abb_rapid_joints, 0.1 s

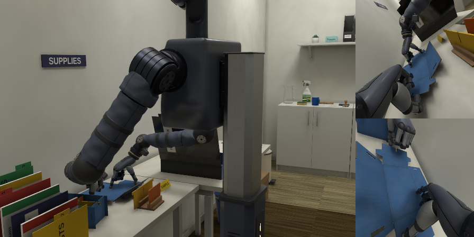R joints 19 22 -17 67 57 -56 -55, 551 -223 12, 2 1 -100, 64 76 2, 74, tips 14 -16 121, 15 103 124, 6 44 74, -10 40 67, -22 39 60. L joints 30 18 -55 68 85 -37 -64, 509 -16 35, 9 -29 -95, -28 91 -30, 5, tips 17 -19 108, 20 -35 72, 6 -44 74, -10 -40 66, -21 -39 60. Torso joints 801. Base. Camera -497 1073 577, 49 -86 -15, -87 -50 -1
T_ROB_R: MoveAbsJ [19.5,21.7,-17.4,67.0,56.5,-55.9,-55.2], vmax, fine, tool0;
T_ROB_R: g_MoveTo 74.2;
T_ROB_R: Set_thumb [13.6,-15.9,120.7];
T_ROB_R: Set_index [15.1,103.0,124.4];
T_ROB_R: Set_middle [5.9,43.5,74.1];
T_ROB_R: Set_ring [-10.3,40.1,66.5];
T_ROB_R: Set_little [-21.7,39.0,60.2];
T_ROB_L: MoveAbsJ [30.3,18.2,-55.2,67.6,85.2,-37.4,-64.1], vmax, fine, tool0;
T_ROB_L: g_MoveTo 5.0;
T_ROB_L: Set_thumb [16.6,-19.3,107.7];
T_ROB_L: Set_index [19.9,-35.0,71.8];
T_ROB_L: Set_middle [6.1,-43.6,74.0];
T_ROB_L: Set_ring [-10.2,-40.3,66.0];
T_ROB_L: Set_little [-21.3,-39.1,59.7];
Set_torso [800.7];
Set_base [0.0,0.0,0.0];

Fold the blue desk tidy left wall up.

T_ROB_R: MoveAbsJ [19.7,21.0,-17.4,63.7,57.9,-55.0,-58.2], vmax, fine, tool0;
T_ROB_R: g_MoveTo 58.8;
T_ROB_R: Set_thumb [12.7,-7.3,122.8];
T_ROB_R: Set_index [16.1,91.0,127.3];
T_ROB_R: Set_middle [5.9,43.5,74.0];
T_ROB_R: Set_ring [-10.4,40.2,67.1];
T_ROB_R: Set_little [-21.4,39.0,60.0];
T_ROB_L: MoveAbsJ [30.8,17.3,-55.2,67.8,84.9,-37.1,-63.4], vmax, fine, tool0;
T_ROB_L: g_MoveTo 2.8;
T_ROB_L: Set_thumb [16.5,-22.4,106.1];
T_ROB_L: Set_middle [6.6,-43.5,74.1];
T_ROB_L: Set_ring [-10.2,-40.3,66.3];
T_ROB_L: Set_little [-21.0,-39.1,59.9];
Set_torso [799.8];
Set_base [0.1,0.0,0.0];
